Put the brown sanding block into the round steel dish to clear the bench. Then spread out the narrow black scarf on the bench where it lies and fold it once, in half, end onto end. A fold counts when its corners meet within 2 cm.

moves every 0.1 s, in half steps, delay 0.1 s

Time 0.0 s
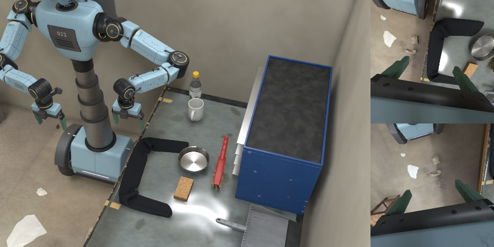C547 R358835558500600500595500470110e302790606 L443835558500600500595500469110e496790609

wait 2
L497496495499500502500
L492492488496502505500
L487486478491502508500e496512499
L482482471488504511500e493516496
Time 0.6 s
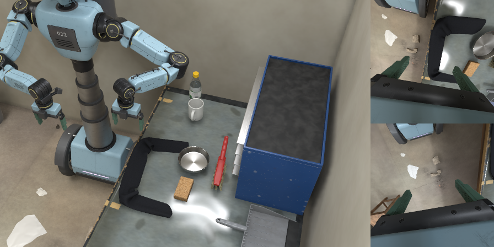C547 R358835558500600501595500470110e302790606 L441833555497600497595502469110e495791609

L481476464485504514500e488518492
L477468456481504515500e485520490
L474460451479504519500e484526491
L475452446477504520500e481528489
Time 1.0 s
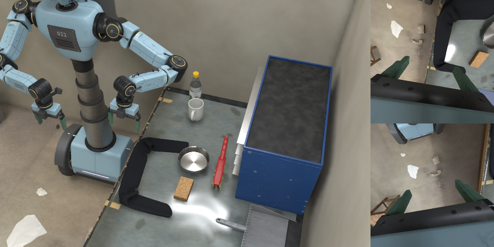C547 R358835558500600500595500470110e302790606 L436826546485598484593508465110e492796607

L479446442473504522500e477534490
L484440439469504523500e475538492
L490434438468502525500e473540492
L500428439466498526500e468542491
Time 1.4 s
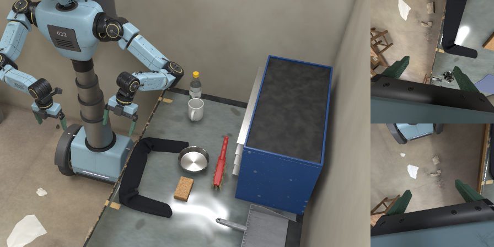C547 R359835558500600500595500470110e302790606 L433814533469588465590516460110e487804605

L511424438465496528500e465544491
L524426442464494529500e461546493
L539430443464490529500e456548493
L556438448464486529500e451548495
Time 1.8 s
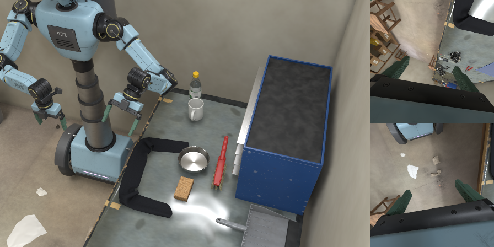C547 R359835558500600500595500470110e302790606 L439798521455568442588524459110e479813603

L572450454465482528500e447548497
L587466461468478528500e446548498
L598486469471474528500e442548500
L608512480476472527500e436548503
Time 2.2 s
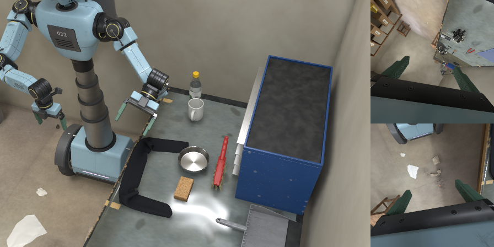C547 R358835558500600501595500470110e302791606 L457790513454542422588533466110e467823602

L615538489479468527500e431546506
L616566500485466527500e428542506
L613590511492462527500e427538508
L608610519499460528500e428528504
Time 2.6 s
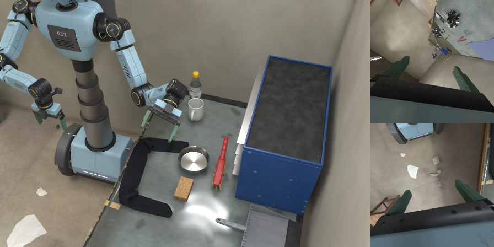C547 R359835558500600500595500470110e302790606 L482803513469524408586548483110e452832603

L597618529505462534500e431516493
L587616534513462543500e439502479
L570606529517464554500e451484462
L551588521516468567500e459464446
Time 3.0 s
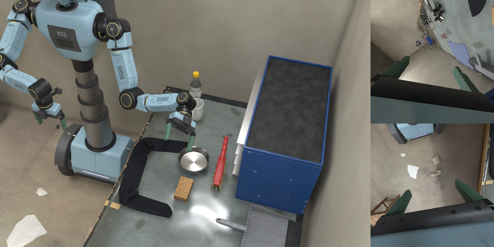C547 R359835558500600500595500470110e302791606 L501828520488524404568573510110e440833599

L526568510517474578500e471446435
L503550497515480587500e481434430
L481534486512488590500e488428434
L460526479510494589500e494424439
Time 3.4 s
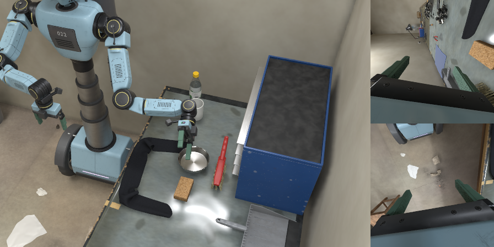C547 R359835558500600500595500470110e302790606 L502841521487525404510597524110e435820585

L446520474510502586500e502424449
L433518471508510579500e510430458
L426514473506518569500e520436467
L425508477502524555500e528446477
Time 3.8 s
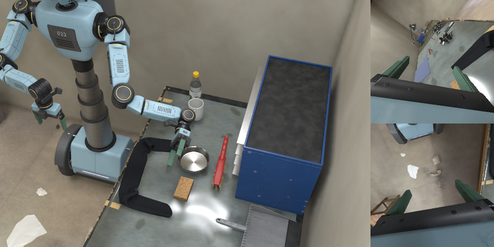C547 R358835558500600500595500470110e302790606 L488845515469517406456585530110e437805576

L432502481500526543500e534458485
L440496487497526531500e538468490
L447488491492526525500e538474496
L456482493487526518500e538482502
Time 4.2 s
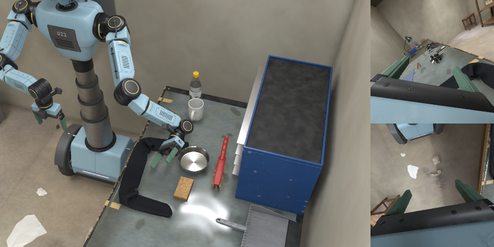C547 R358835558500600501595500470110e302790606 L474844511449502414441572537110e445797574

L466480497487524512500e539486504
L474476499485520508500e532488506
L479474500485516505500e527490505
L483476501486514504500e524492505
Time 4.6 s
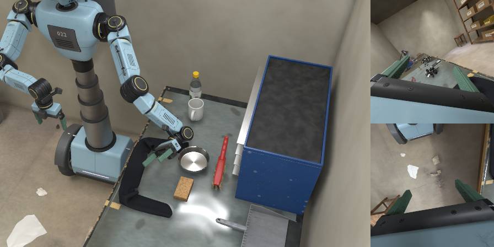C547 R359834558500600500595500470110e302790606 L468839510437489423441572538110e452794575

L487478502487512502500e520490504
L492482501489510501500e517496504
L494486500492506501500e511498502
L497492500
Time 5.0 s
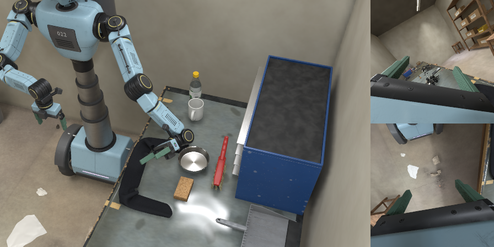C547 R358835558500600501595500470110e302791606 L465835510432482429443574536110e455793575

hold
hold
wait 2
L501502496502498501500
L505502485506494502500
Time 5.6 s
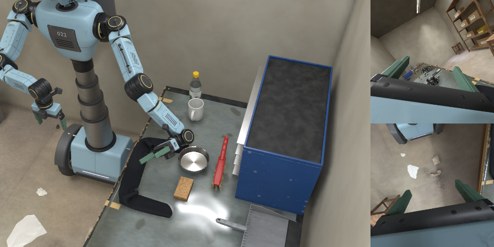C547 R358835558500600500595500470110e302790606 L465835510432482429443574535110e455793575

L510504474510490504500
L514506462513484506500e489496498
L521506452518478510500e483496496
L526508446521472513500e481494491
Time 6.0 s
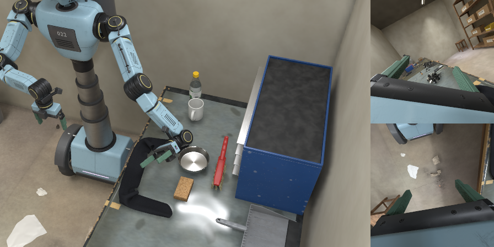C547 R359834558500600500595500470110e302790606 L469836502442486420435567536110e454792575

L534506440524466515500e478488489
L544506437524462521500e475488492
L551504438526456528500e474488488
L558506442526452534500e471486488
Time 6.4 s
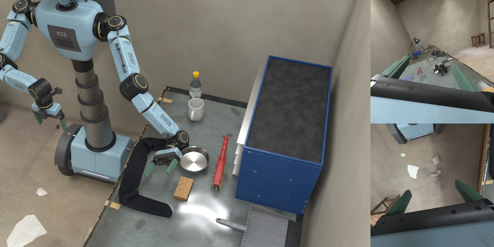C547 R359835558500600500595500470110e302790606 L478837489467495406418550526110e449790573

L566504449524448539500e471486488
L569502457520444547500e468484488
L571504467518442553500e467482490
L571504479515440556500e468480488
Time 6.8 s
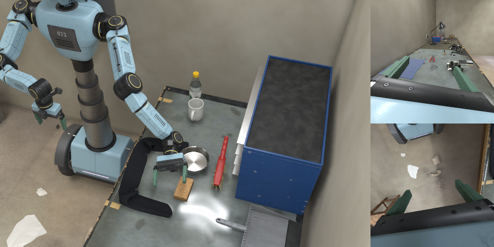C547 R359835558500600500595500470110e302790606 L492838480507506400402518495110e443787570

L568506492510438559500e464482490
L558508503507438562500e464482490
L548514512503440564500e466482494
L538516523499440562500e468482494
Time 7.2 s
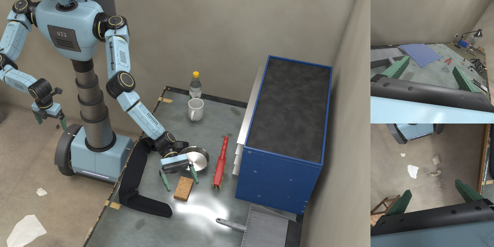C547 R358834558500600500595500470110e302790606 L505840480543522413415477452110e436783568

L525520529497442561500e468484494
L514522533497444558500e469482497
L504520532495446554500e473484498
L494520532495452551500e474484499
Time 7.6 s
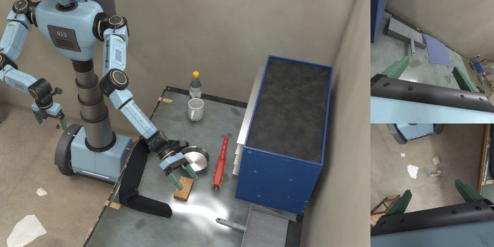C547 R358835558500600500595500470110e302790606 L508845487562543435459447426110e430780567

L487518531495456546500
L482516530496460541500
L479516524495466536500
L477514520496472529500
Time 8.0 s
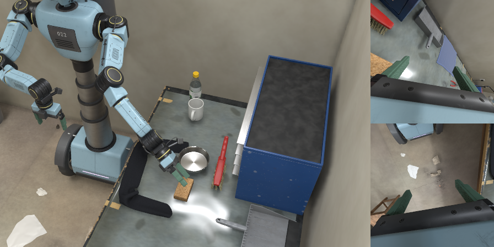C547 R358835558500600501595500470110e302791606 L505848493564560452501437423110e426776567

L480510514499478523500e486500501
L485506511498484517500
L492504506499490510500
L497502503
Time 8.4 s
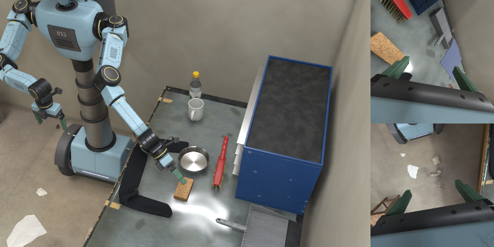C547 R359835558500600500595500470110e303790606 L501849496561567459519437425110e424776567

hold
hold
L500500500
L502502504500498503500
L511508512499490510500
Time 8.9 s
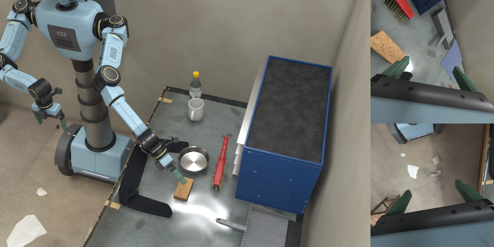C547 R358835558500600501595500470110e302790606 L501850496561568459520437425110e424776567

L523518528500478518500
L531528540499468528500e528512501
L532534549499460541500e541514501
L520536550498456551500e550508504
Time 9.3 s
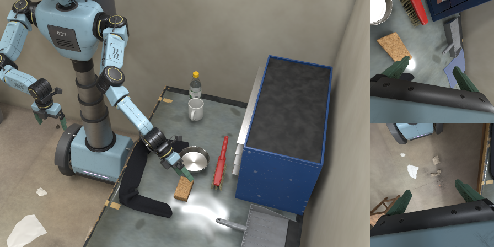C547 R358835558500600500595500470110e302790606 L507855504554580472549443433110e430777567

L512536547495456557500e557510505
L498530538494458561500e559512509
L488516526492464562500e556510509
L480504517490470560500e552508511
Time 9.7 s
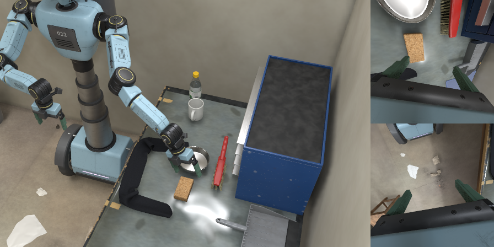C547 R359835558500600500595500470110e302790606 L507861512522595480586471458110e442779569

L479494509491478553500e548510512
L483488504492486543500e539506513
L486490501492492530500e527502508
L492494501496496517500e516498506
